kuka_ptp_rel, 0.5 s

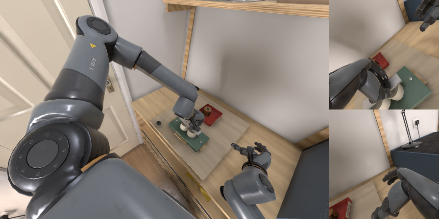R joints -3 40 -46 132 -34 -77 139, 492 -145 169, 70 41 -58, 50 -87 0, 85, tips 17 -4 124, 28 97 125, 6 97 124, -13 40 67. L joints 103 64 -116 116 -125 36 -106, 498 93 129, 0 1 -100, -93 36 1, 23, tips 16 -26 123, 25 -66 125, 6 -65 125, -14 -43 56. Torso joints 676. Base. Camera 117 44 640, 57 37 -73, 55 -84 0

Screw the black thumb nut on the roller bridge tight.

R: PTP_REL {A1 0.06, A2 0.07, A3 0.22, A4 0.08, A5 0.32, A6 0.01, A7 -0.12}
R: GRIP(84.6)
L: PTP_REL {A1 -1.74, A2 -5.65, A3 4.95, A4 0.04, A5 -1.04, A6 18.91, A7 22.20}
L: GRIP(35.4)
L: SET_thumb({thumb_x -0.2, thumb_y 5.7, thumb_z 0.2})
L: SET_index({index_x 1.3, index_y -7.4, index_z -0.7})
L: SET_middle({middle_x 0.0, middle_y -7.1, middle_z -0.5})
L: SET_ring({ring_x -0.2, ring_y 1.6, ring_z 5.2})
SET_torso({t1 -1.3})
